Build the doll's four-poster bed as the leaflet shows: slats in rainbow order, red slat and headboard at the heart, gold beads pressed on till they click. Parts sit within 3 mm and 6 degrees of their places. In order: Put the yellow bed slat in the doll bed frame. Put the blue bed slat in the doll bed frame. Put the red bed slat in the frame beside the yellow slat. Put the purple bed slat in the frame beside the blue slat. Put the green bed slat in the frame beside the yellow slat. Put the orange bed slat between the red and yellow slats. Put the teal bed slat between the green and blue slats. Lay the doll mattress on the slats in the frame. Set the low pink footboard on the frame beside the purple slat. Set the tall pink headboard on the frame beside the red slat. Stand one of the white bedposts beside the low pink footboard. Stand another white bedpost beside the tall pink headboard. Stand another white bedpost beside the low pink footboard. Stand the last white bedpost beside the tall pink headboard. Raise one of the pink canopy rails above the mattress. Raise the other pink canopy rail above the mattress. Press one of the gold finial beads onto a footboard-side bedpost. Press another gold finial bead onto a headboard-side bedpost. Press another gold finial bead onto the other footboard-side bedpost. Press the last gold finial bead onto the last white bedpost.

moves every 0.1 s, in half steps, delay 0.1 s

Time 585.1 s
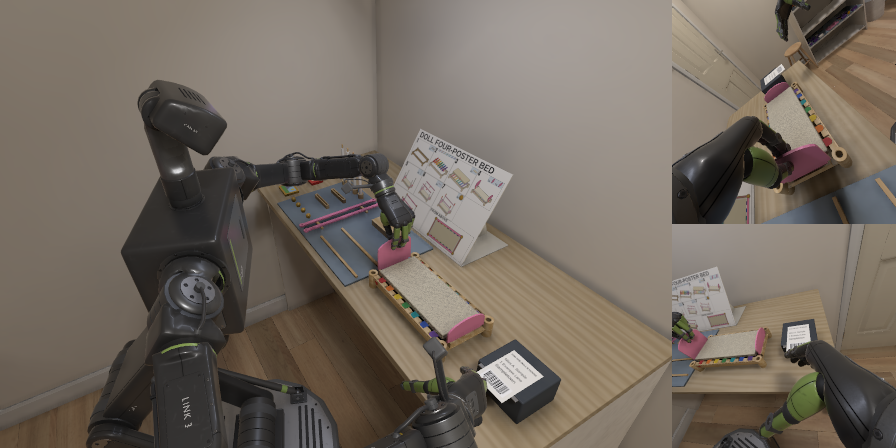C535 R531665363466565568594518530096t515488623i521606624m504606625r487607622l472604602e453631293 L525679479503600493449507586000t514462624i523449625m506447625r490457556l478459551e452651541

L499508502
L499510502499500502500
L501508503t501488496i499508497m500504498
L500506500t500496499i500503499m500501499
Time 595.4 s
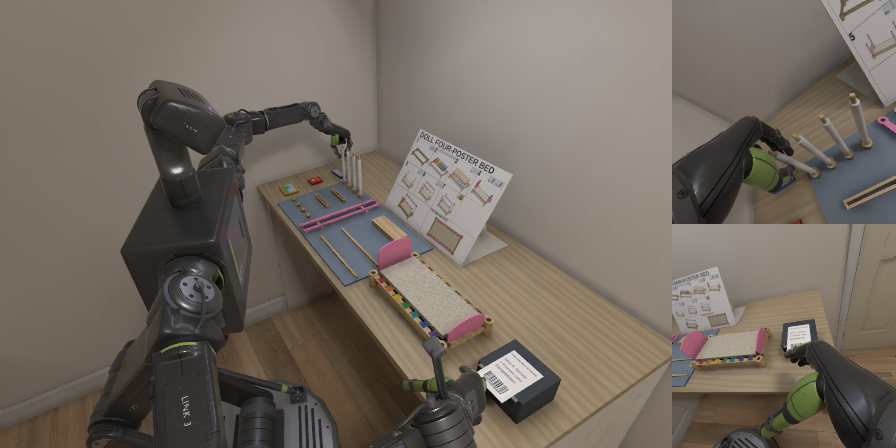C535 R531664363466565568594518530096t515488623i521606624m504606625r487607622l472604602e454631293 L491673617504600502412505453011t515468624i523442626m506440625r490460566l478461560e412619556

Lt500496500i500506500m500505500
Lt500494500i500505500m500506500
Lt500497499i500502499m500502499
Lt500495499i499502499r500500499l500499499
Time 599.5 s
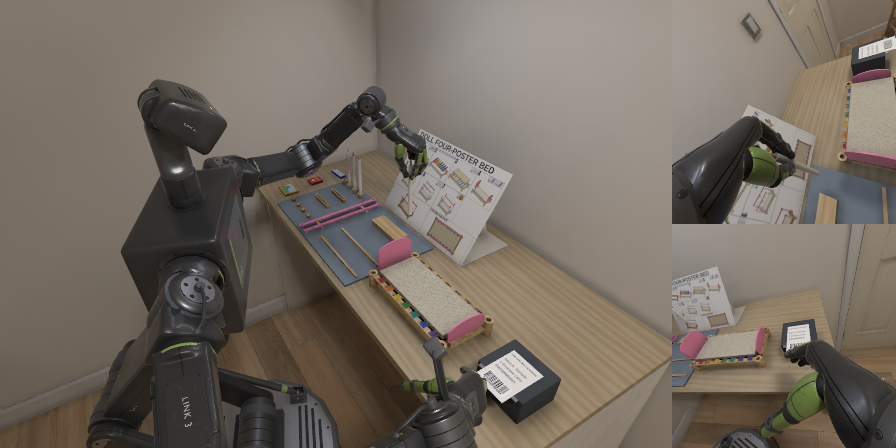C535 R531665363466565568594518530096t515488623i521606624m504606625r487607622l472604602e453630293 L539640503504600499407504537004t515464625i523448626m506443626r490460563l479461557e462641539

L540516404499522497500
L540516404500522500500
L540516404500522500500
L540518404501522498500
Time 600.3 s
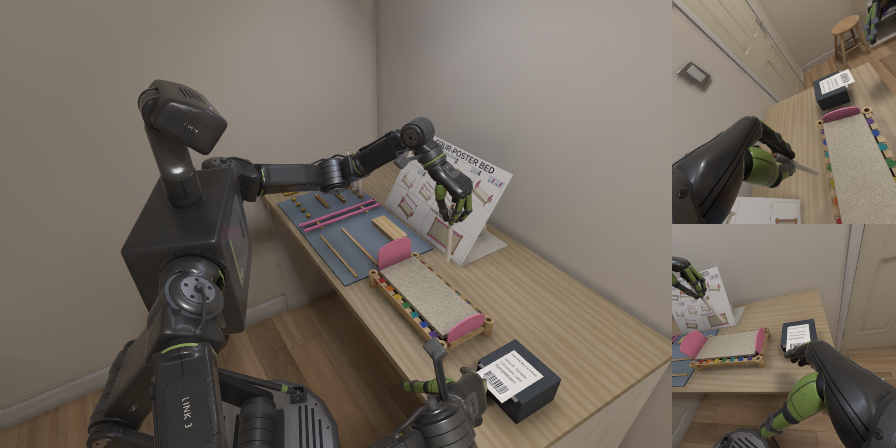C535 R531665363466565568594518530096t515488623i521606624m504606625r487607622l472604602e453630293 L558648460503600497424504565004t515464625i523448626m506443626r490460563l479461557e485641512

L539516405499522497500
L540518404498522499500
L539518405500520500500
L538516407501520498500
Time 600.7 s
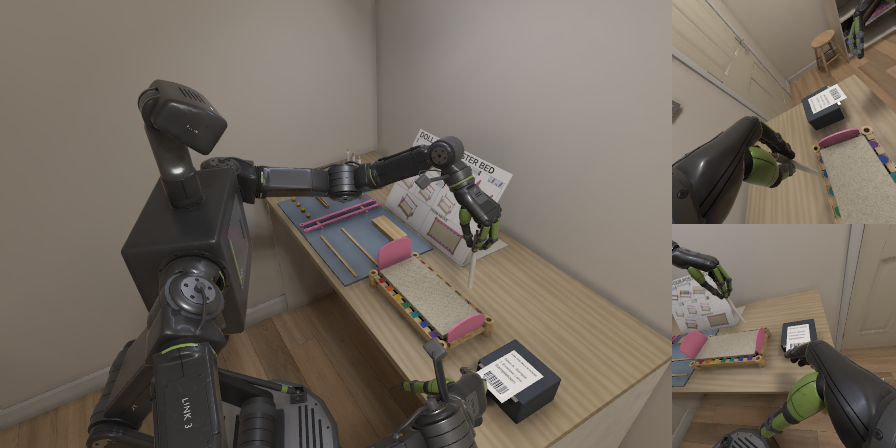C535 R531665363466565568594518530096t515488623i521606624m504606625r487607622l472604602e453630293 L568653438502600497437504577004t515464625i523448626m506443626r490460563l479461557e492637494

L532516424499518497500e513450421
L518520453499512497500e509462448
L509518482e503486474
hold
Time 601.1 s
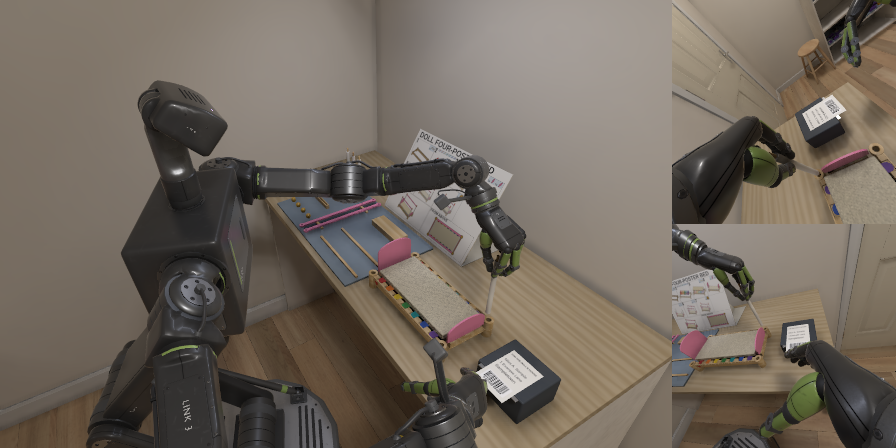C535 R531665362466565568594518530096t515488623i521606624m504606625r487607622l472604602e453630293 L574657423502600497446504584004t515464625i523448626m506443626r490460563l479461557e496628477

hold
hold
hold
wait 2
L495498504
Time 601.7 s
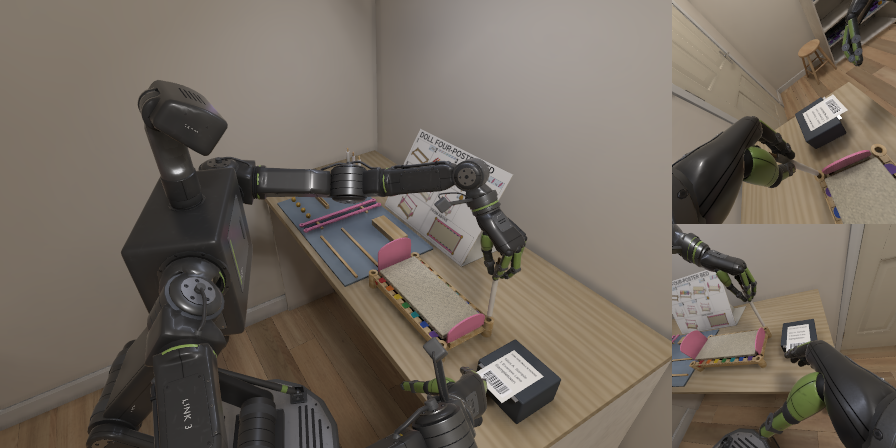C535 R531665363466565568594518530096t515488623i521606624m504606625r487607622l472604602e453630293 L574658423503600497445504584004t515464625i523448626m506443626r490460563l479461557e496628476

L494498506
hold
hold
hold
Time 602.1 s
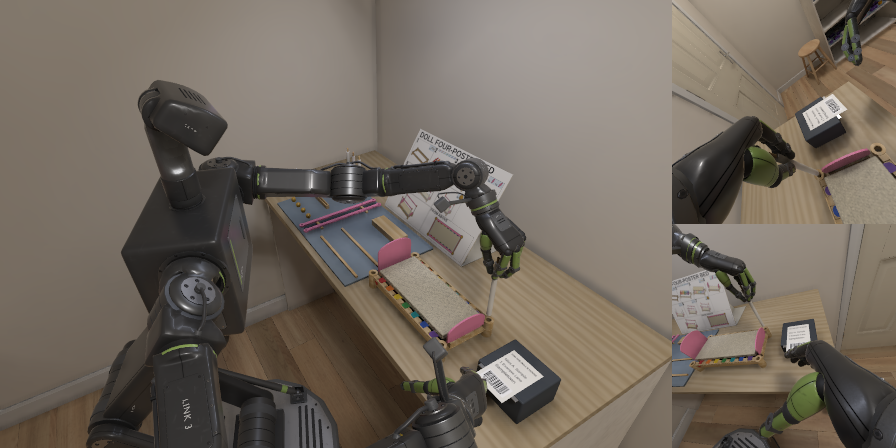C535 R531665363466565568594518530096t515488623i521606624m504606625r487607622l472604602e453630293 L574658423503600497445504584004t515464625i523448626m506443626r490460563l479461557e496628477

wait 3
L500504500502502501500
L503512499504502502500
L501510498504500502500
L499506502e501488494
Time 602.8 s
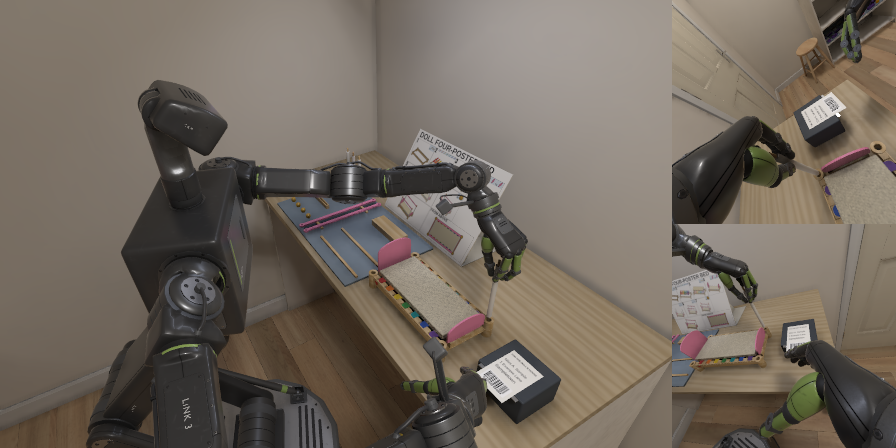C535 R531665363466565568594518530096t515488623i521606624m504606625r487607622l472604602e453630293 L575660423502600498446503584004t515464625i523448626m506443626r490460563l479461557e496627474

hold
hold
hold
hold
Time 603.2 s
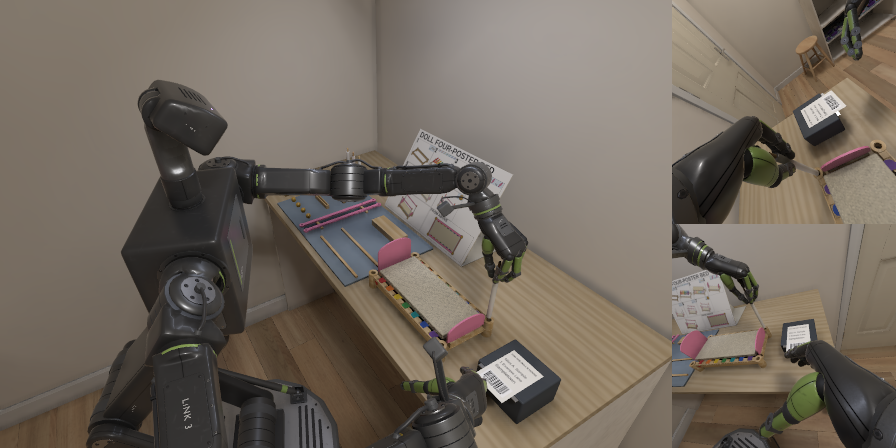C535 R531665363466565568594518530096t515488623i521606624m504606625r487607622l472604602e453630293 L575661423502600499446502584004t515464625i523448626m506443626r490460563l479461557e496626474

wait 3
L496502503497500501500
L498506504
L498508504497498501500
L496508503e499500506
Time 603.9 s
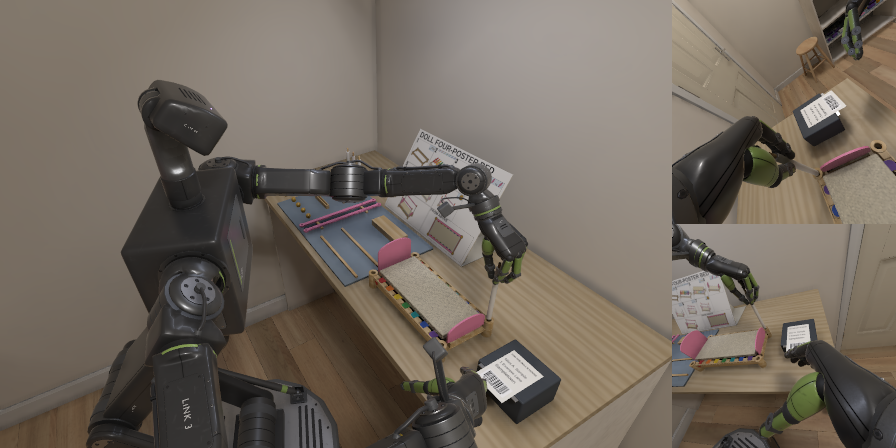C535 R531665363466565568594518530096t515488623i521606624m504606625r487607622l472604602e453630293 L575662423501600497446503584004t515464625i523448626m506443626r490460563l479461557e496626474

L496510503e499496506
L496510503
hold
Li501500500r500499499l500500499
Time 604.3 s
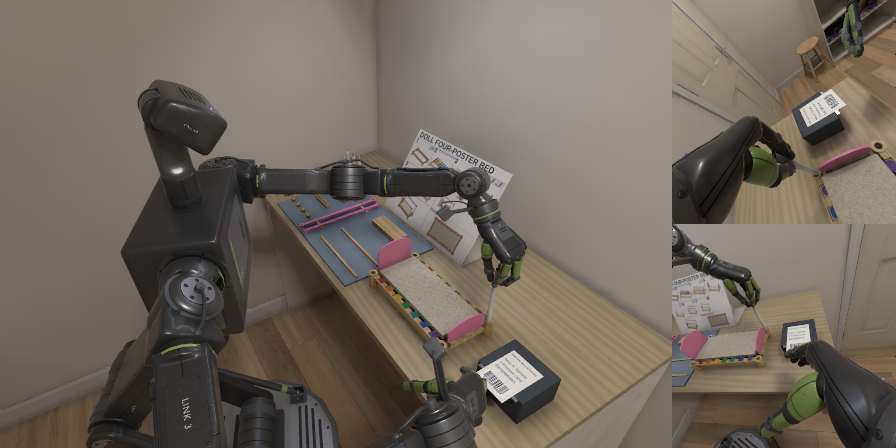C535 R531664363466565568594518530096t515488623i521606624m504606625r487607622l472604602e453630293 L575664423501600497445503583003t516465625i523448626m506443626r490460563l479461557e496627476

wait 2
L496496503
L496490503i499501499
L497486501e498486499
L497486501e499486497
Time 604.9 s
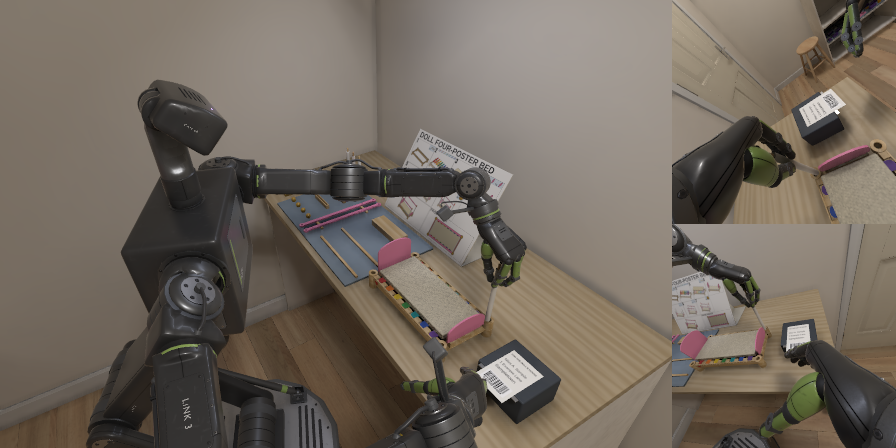C535 R531665363466565568594518530096t515488623i521606624m504606625r487607622l472604602e453630293 L575664423501600497445503583003t516464625i524448625m506443626r490459562l479461556e496627476

Le499490497
hold
hold
L496490503501500498500
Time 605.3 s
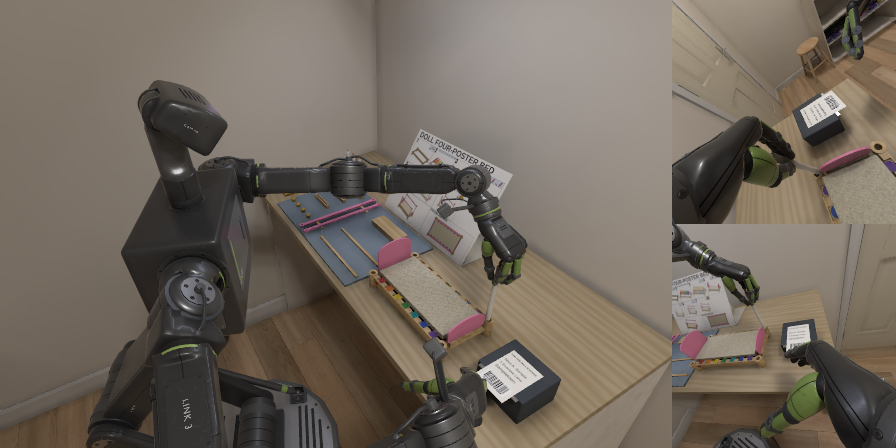C535 R531665363466565568594518530096t515488623i521606624m504606625r487607622l472604602e453630293 L575663423501600497445503584003t516464625i523449625m506443626r490459562l479461556e496625476

L496486503504500497500
L495488502
hold
hold
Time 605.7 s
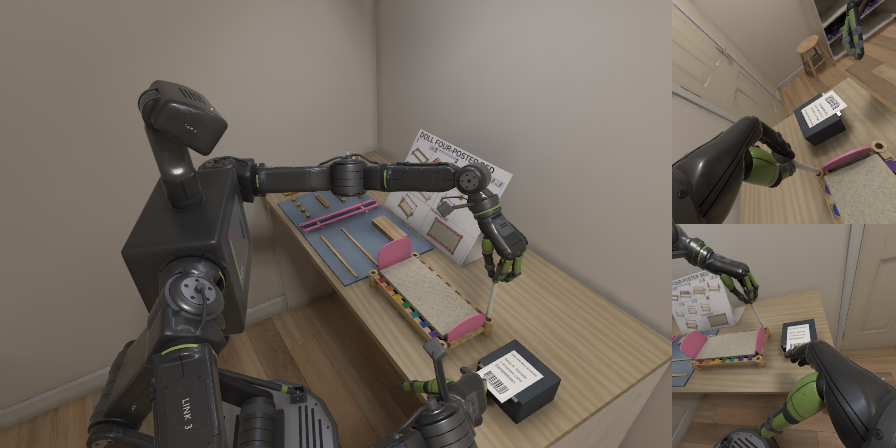C535 R531665363466565568594518530096t515488623i521606624m504606625r487607622l472604602e453630293 L575661423502600499445502584003t516464625i523449625m506443626r490459562l479461556e496624476

hold
hold
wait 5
L497502501502502496500
L497504501504502493500e500498509
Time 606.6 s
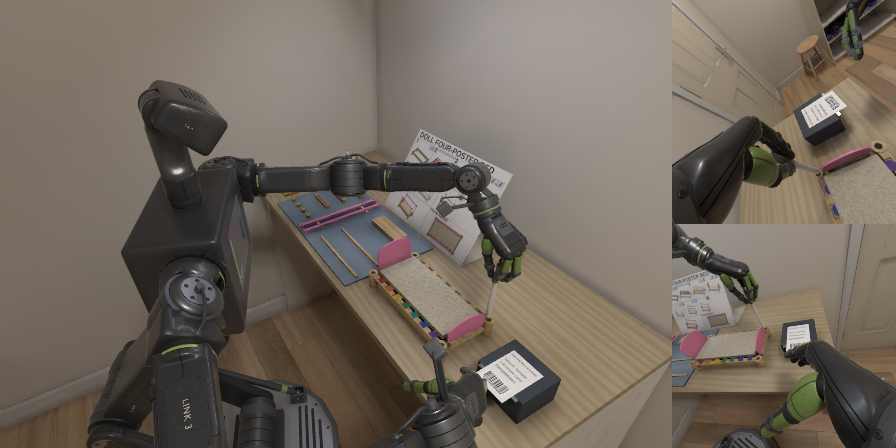C535 R531665363466565568594518530096t515488623i521606624m504606625r487607622l472604602e453630293 L575661423502600499445502584003t516464625i523449625m506443626r490459562l479461556e496624477

L497506501503500495500e500496509
L496504503e502496501
Le502498496
hold
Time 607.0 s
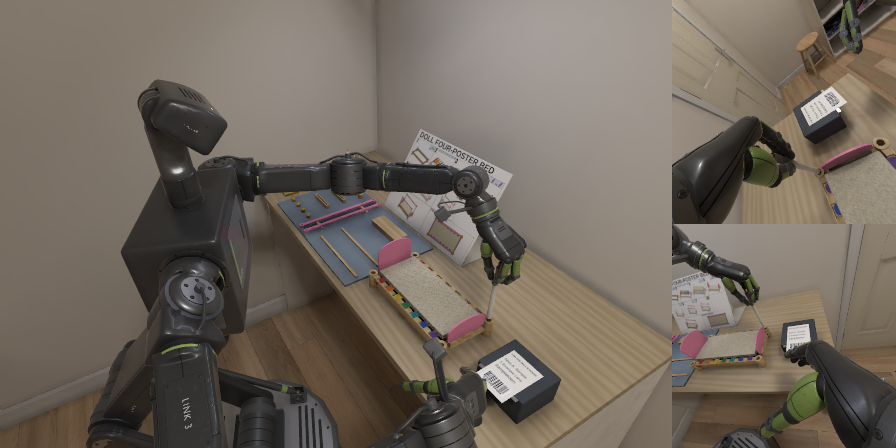C535 R531664363466565568594518530096t515488623i521606624m504606625r487607622l472604602e453630293 L575663423505600501446502584003t516464625i523449625m506443626r490459562l479461556e496624479

hold
hold
hold
Lt499497498m500503498
hold
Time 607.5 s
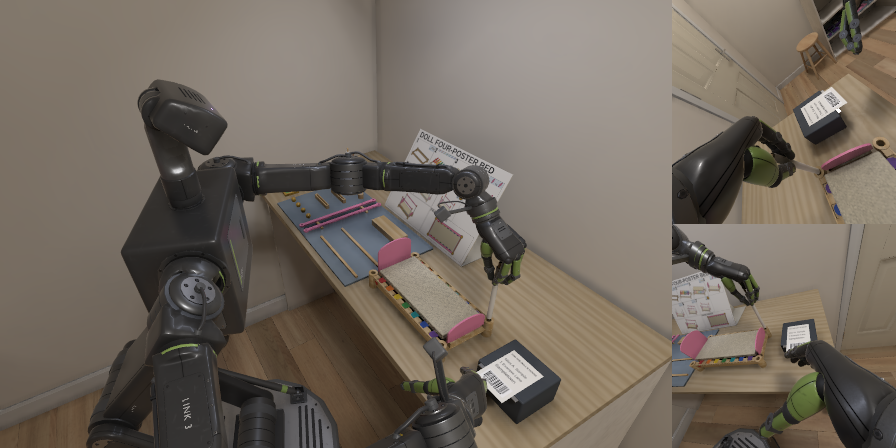C535 R531665363466565568594518530096t515488623i521606624m504606625r487607622l472604602e453630293 L575663423505600501446502584003t516464625i523449625m506443626r490459562l479461556e496623479

hold
hold
hold
hold
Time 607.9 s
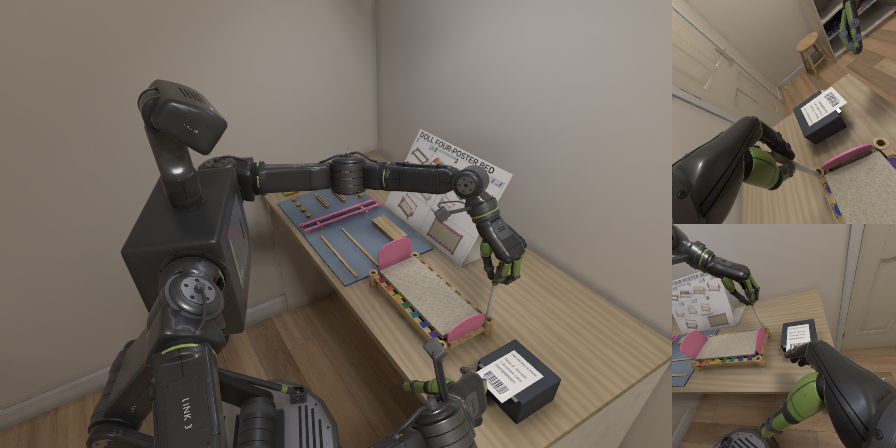C535 R531665363466565568594518530096t515488623i521606624m504606625r487607622l472604602e453630293 L575663423505600501446502584003t515465624i523449625m506443625r490459562l479461556e496623479

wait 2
L498500504496500500500
L498502504490500502500
L496506503
L496508503
L497510501
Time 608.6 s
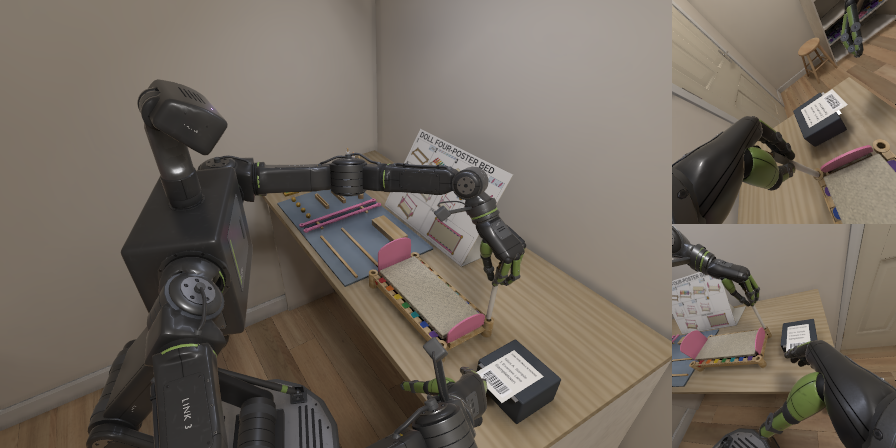C535 R531665363466565568594518530096t515488623i521606624m504606625r487607622l472604602e453630293 L575664423504600496446505584003t515465624i523449625m506443625r490459562l479461556e496625480

L497510501
L496506500
L496500503498500499500
hold
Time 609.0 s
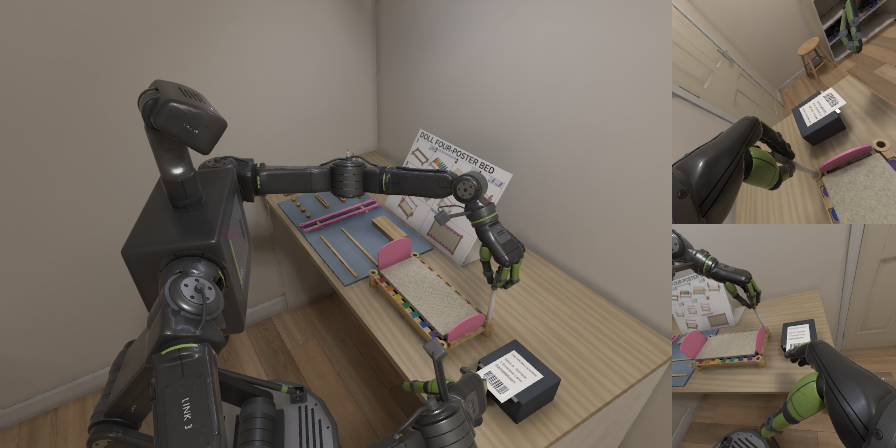C535 R531665363466565568594518530096t515488623i521606624m504606625r487607622l472604602e453630293 L575666423504600496446505584003t515465624i523449625m506443625r490459562l479461556e496626480

L496498503
hold
hold
L497506501
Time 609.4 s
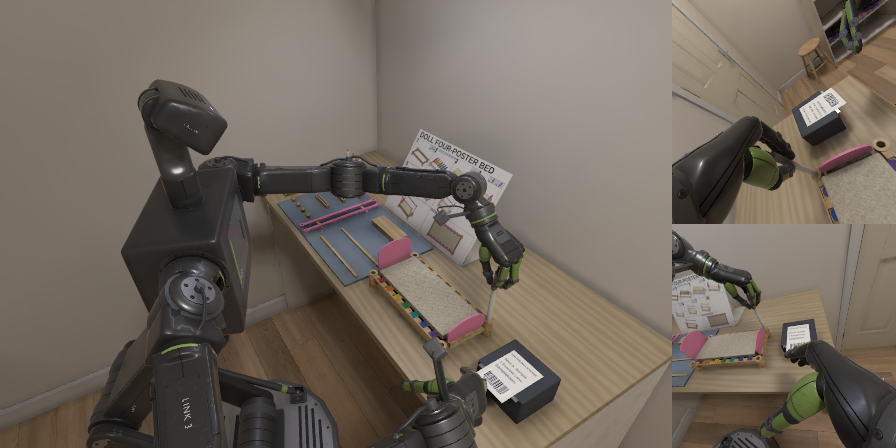C535 R531665363466565568594518530096t515488623i521606624m504606625r487607622l472604602e453630293 L575666423504600496446506584003t515465624i523449625m506443625r490459562l479461556e496627480

L497514501
L497518501
L496516503m500502499
L496508503t500499500m500501500
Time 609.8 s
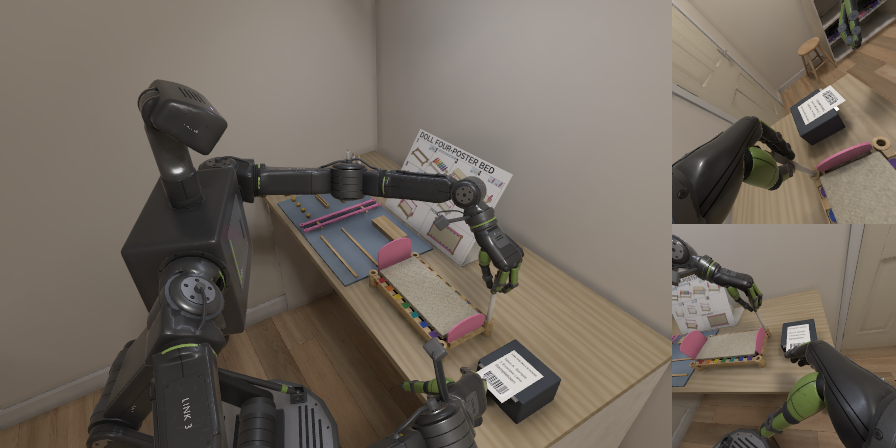C535 R531665363466565568594518530096t515488623i521606624m504606625r487607622l472604602e453630293 L575669423504600496446506584003t515465624i523449625m506443625r490459562l479461556e495628480

Lt500501500i500499500m500499500
Lt500503500i500496500m500497500
Lt500505500i500494500m500495500
Lt500510500i500485501m500489500r500500502l500500502
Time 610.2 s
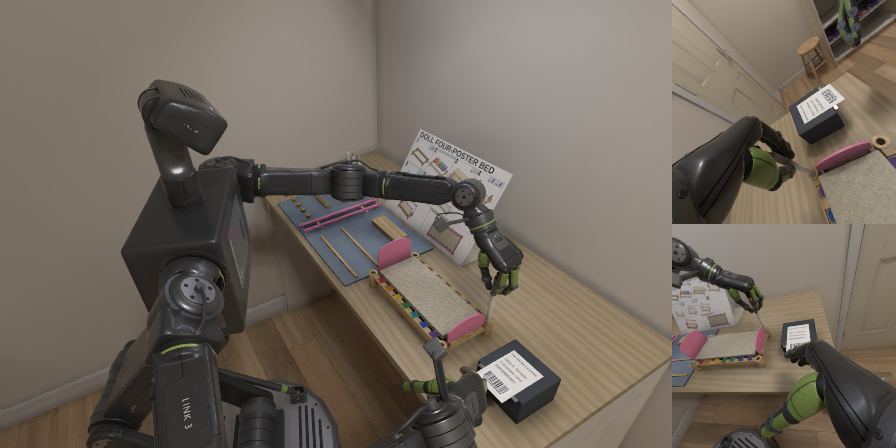C535 R531665363466565568594518530096t515488623i521606624m504606625r487607622l472604602e453630293 L575671423504600496446506584006t515466624i523448625m507442626r490459562l479461556e495629480

Lt500506500m500492500
Lr500500502
Lr500500502l500500502
hold
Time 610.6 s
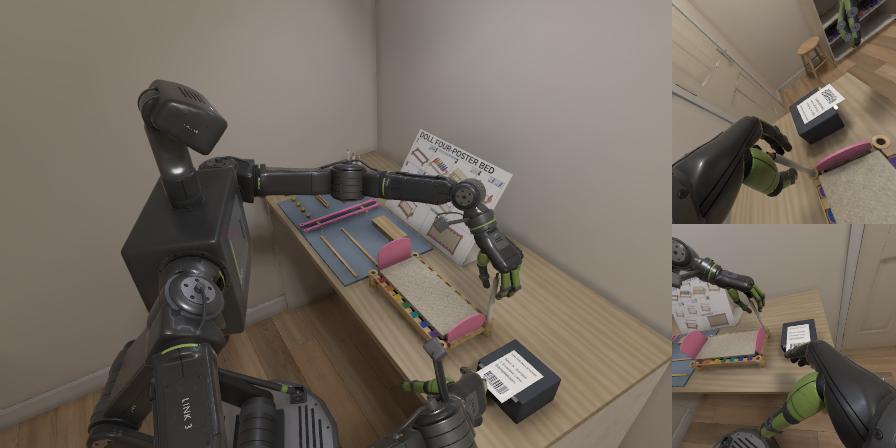C535 R531665363466565568594518530096t515488623i521606624m504606625r487607622l472604602e453630293 L575671423504600496446506584026t515474624i523433626m507432626r490459564l479461558e495629480

hold
hold
L496474503
L496448503
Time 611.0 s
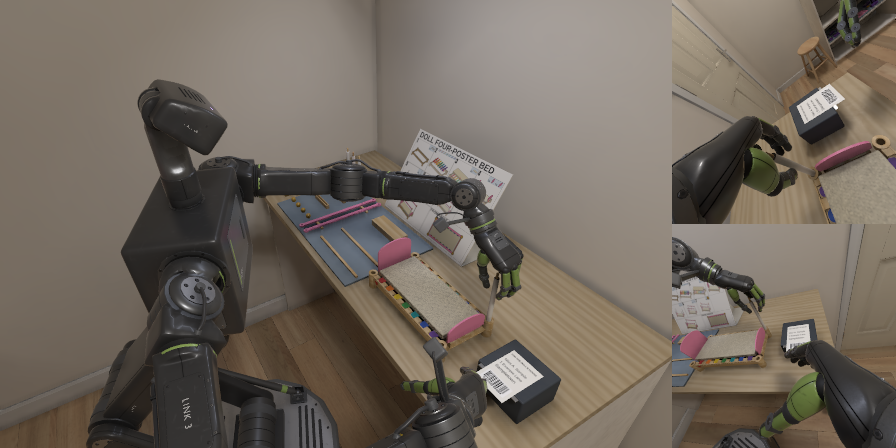C535 R531665363466565568594518530096t515488623i521606624m504606625r487607622l472604602e453630293 L575670423504600496446506584026t515474624i523433626m507432626r490459566l478461560e495629480

L496424503
L494414506500498500500
L482430534500492500500
L470458565500484500500e489490592
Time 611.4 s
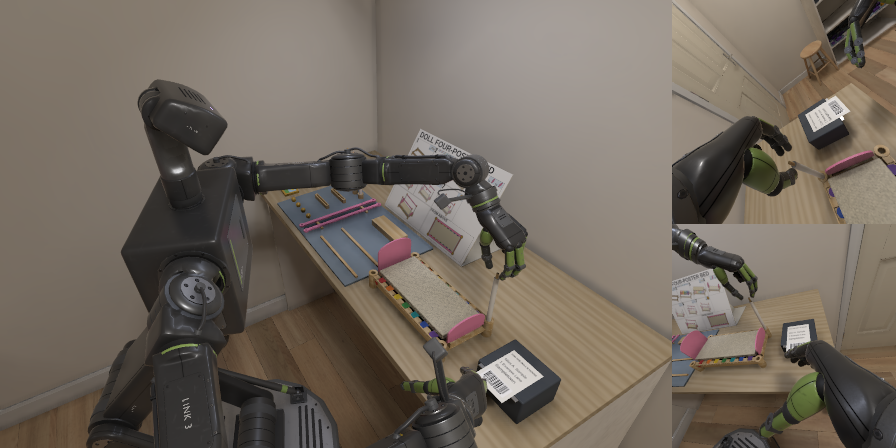C535 R531665363466565568594518530096t515488623i521606624m504606625r487607622l472604602e453630293 L575656423504600496445506583026t515474624i523433626m507432626r490459566l478461560e496622480

L461484590499480502500e478502613
L456498599499478502500e468508615
L456504599499478502500
L456500599499478502500
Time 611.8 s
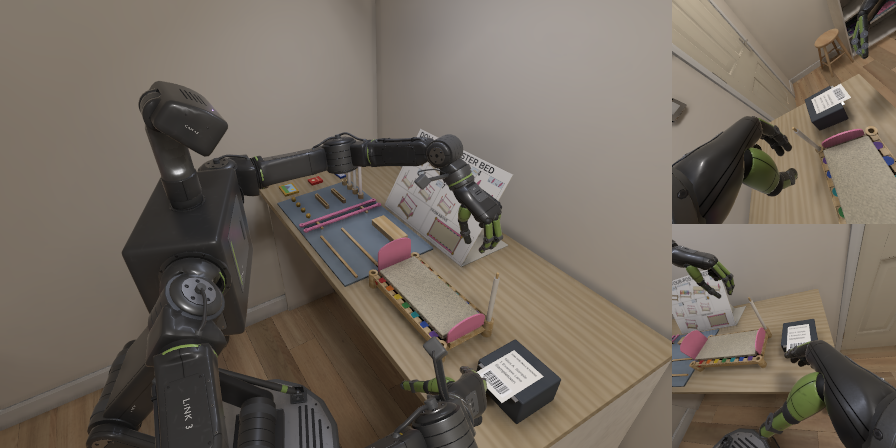C535 R531665363466565568594518530096t515488623i521606624m504606625r487607622l472604602e453631293 L566651444505600497432506573026t515474624i523433626m507432626r490459566l478461560e491621504

L456500599499478502500
L456502599500478500500
L456502599500478500500
L456502599499478502500e437498571
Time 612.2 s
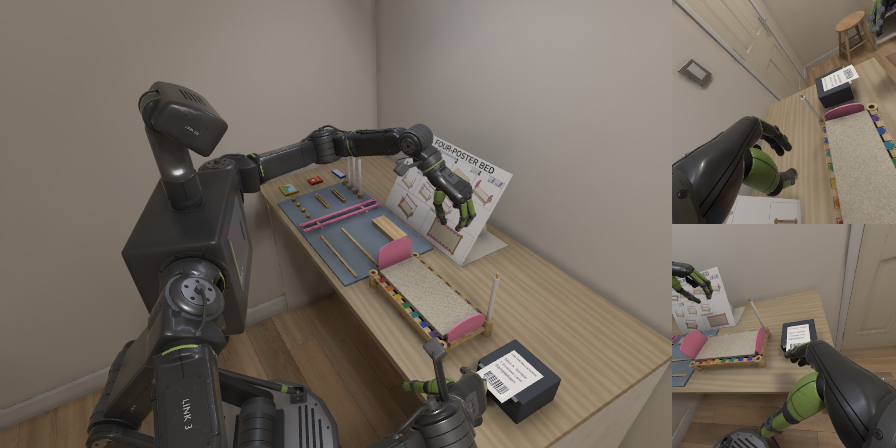C535 R531665363466565568594518530096t515488623i521606624m504606625r487607622l472604602e453631293 L557652465505600497421506561026t515474624i523433626m507432626r490459566l478461560e480624524

L455502601499478502500
L455500601499478502500
L456502599499478502500
L457502597500478500500
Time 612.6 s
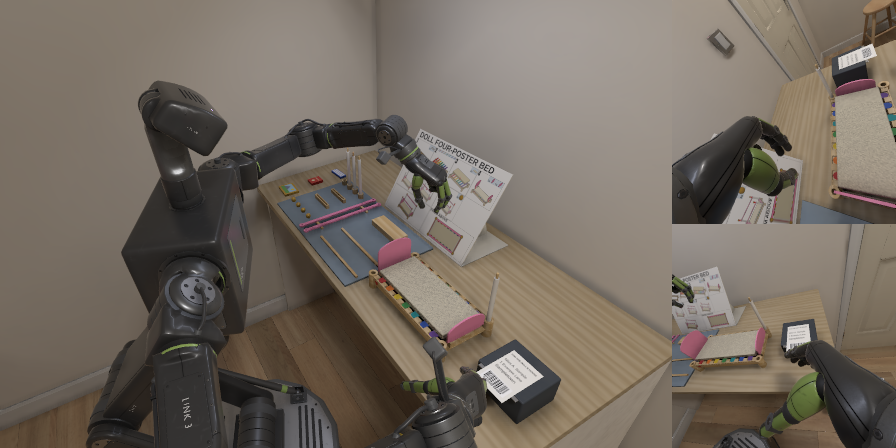C535 R531665363466565568594518530096t515488623i521606624m504606625r487607622l472604602e453631293 L547653487505600498411506546026t515474624i523433626m507432626r490459566l478461560e465624539

L456502599500478500500
L457502597499478502500
L456502599501478503500e428490532
L456502599502478501500
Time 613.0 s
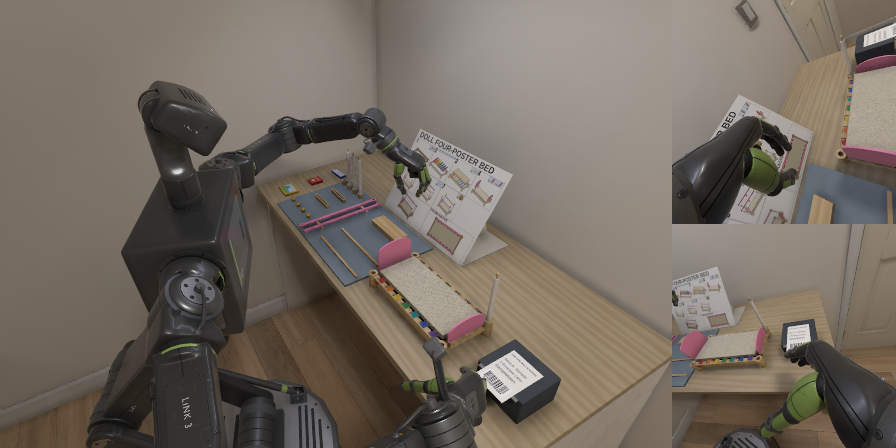C535 R531665363466565568594518530096t515488623i521606624m504606625r487607622l472604602e453631293 L538654509505600498405506530026t515474624i523433626m507432626r490459566l478461560e449625549

L456500599500478500500
L456502599499476502500
L456502599499476502500
L456502599500478500500
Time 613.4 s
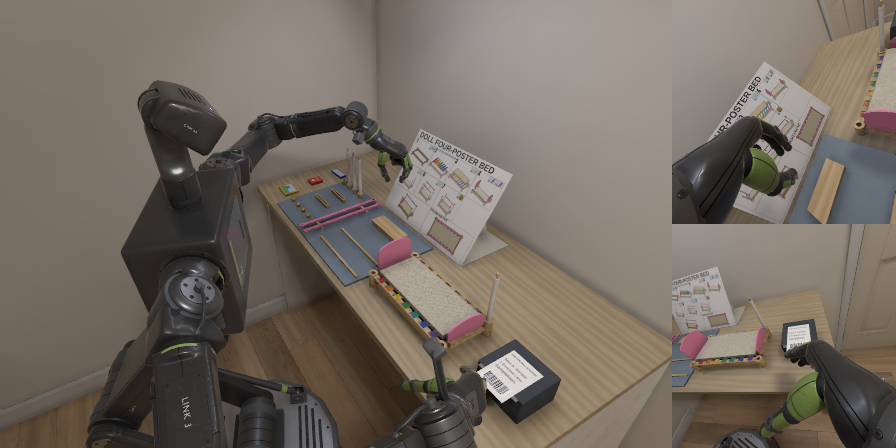C535 R531665363466565568594518530096t515488623i521606624m504606625r487607622l472604602e453631293 L530654528505600499401505515026t515474624i523433626m507432626r490459566l478461560e433623554

L456502599502478501500
L454500598502478501500
L454502598500478500500
L457502597500478500500
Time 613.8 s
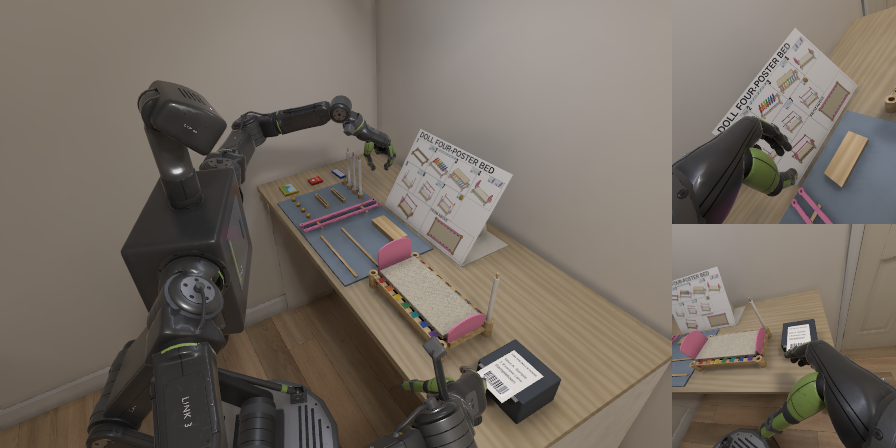C535 R531665363466565568594518530096t515488623i521606624m504606625r487607622l472604602e454631293 L519655553505600500400505496026t515474624i523433626m507432626r490459566l478461560e420622556

L457500597502476501500
L455502596502476501500
L455502596500478500500
L457502597500478500500
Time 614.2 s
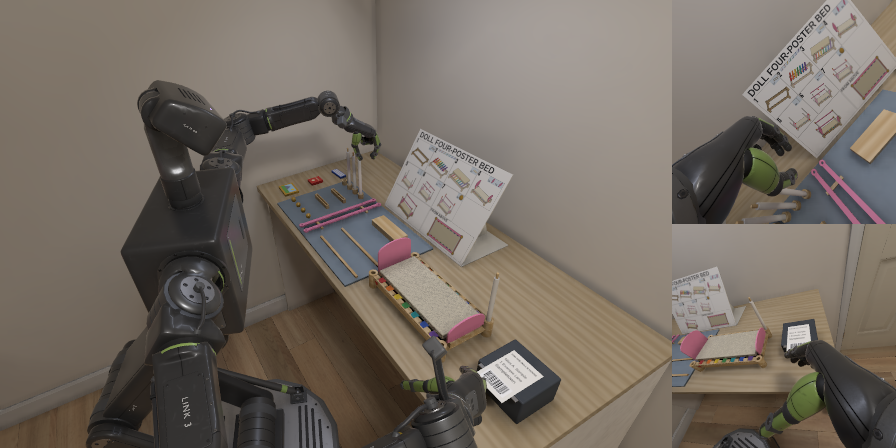C535 R531664363466565568594518530096t515488623i521606624m504606625r487607622l472604602e454631293 L510656575504600501403505478026t515474624i523433626m507432626r490459566l478461560e412620556

L457502597502478501500
L457502597502478501500
L457500593500478500500
L461502586500478500500
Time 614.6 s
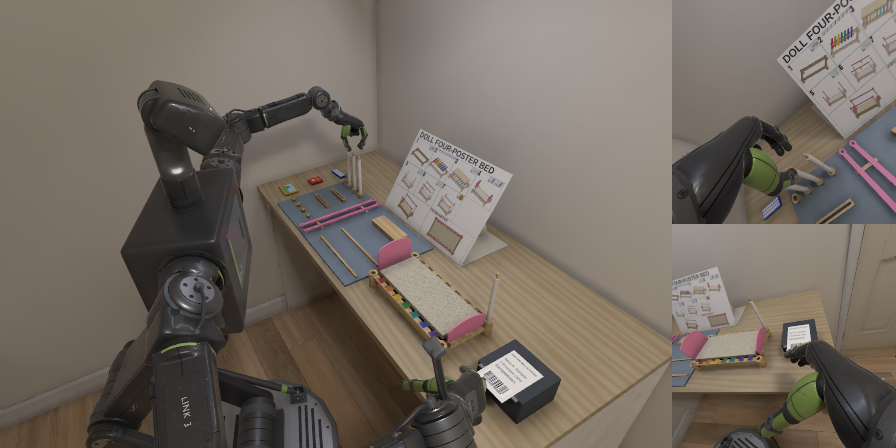C535 R531664363466565568594518530096t515488623i521606624m504606625r487607622l472604602e454631293 L501656596504600501408504462026t515474624i523433626m507432626r490459566l478461560e409619556

L472510560502484501500
L485516533502492501500
L493510512
hold
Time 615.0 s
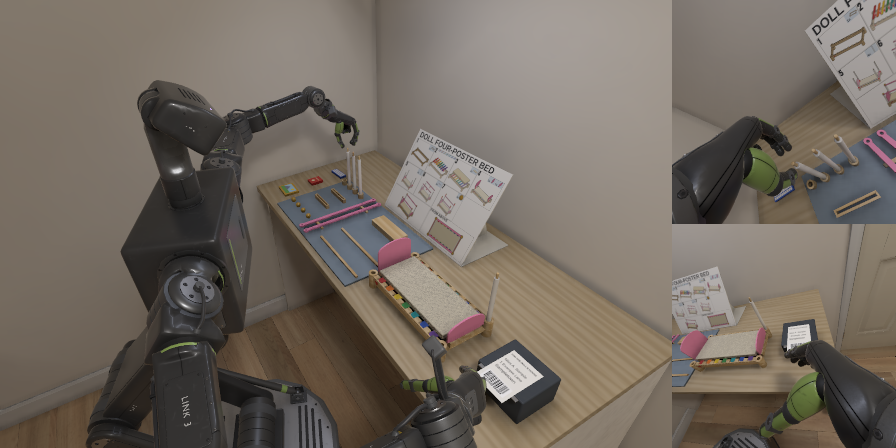C535 R531664363466565568594518530096t515488623i521606624m504606625r487607622l472604602e454631293 L495659608504600502412504453026t515474624i523433626m507432626r490459566l478461560e410620556

hold
hold
hold
L500498496
L501500494
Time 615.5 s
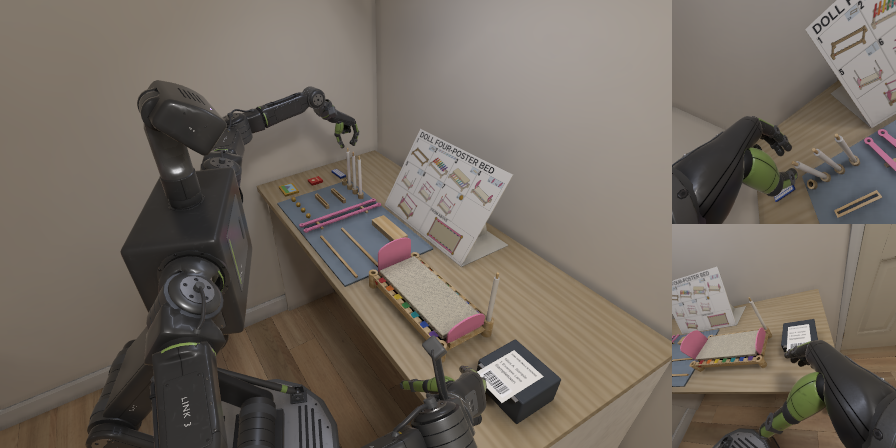C535 R531664363466565568594518530096t515488623i521606624m504606625r487607622l472604602e454631293 L495659608504600502412504453026t515474624i523433626m507432626r490459566l478461560e410620556

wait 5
L501496498
hold
hold
hold
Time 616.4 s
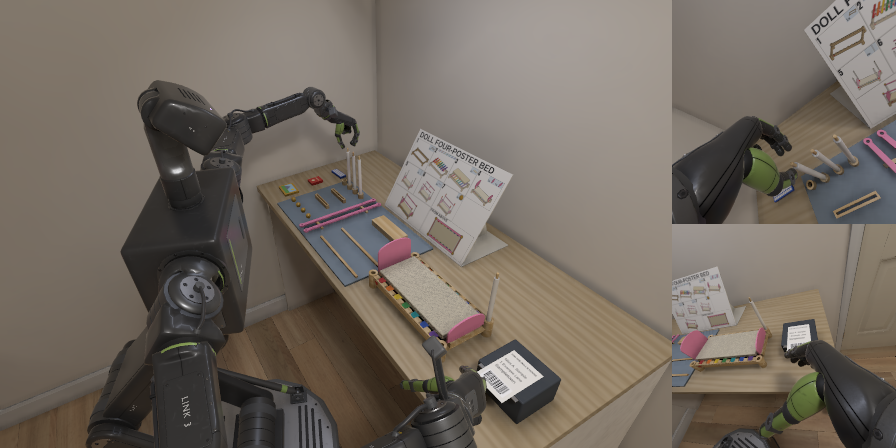C535 R531664363466565568594518530096t515488623i521606624m504606625r487607622l472604602e454631293 L496659608504600502412504453026t515474624i523433626m507432626r490459566l478461560e410620556

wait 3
L498516499
L496534498
L496542498
L496542498
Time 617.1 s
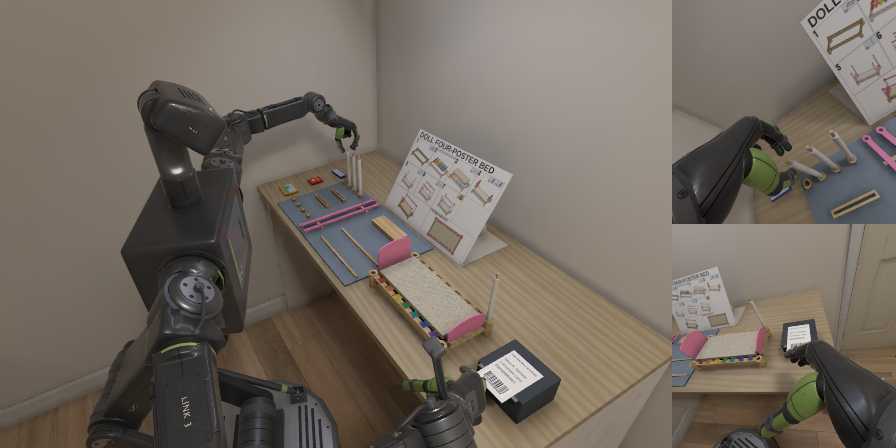C535 R531664363466565568594518530096t515488623i521606624m504606625r487607622l472604602e454631293 L496663608504600502412504453026t515474624i523433626m507432626r490459566l478461560e409620556

L496540498
L496532498498500499500
L498518499
hold
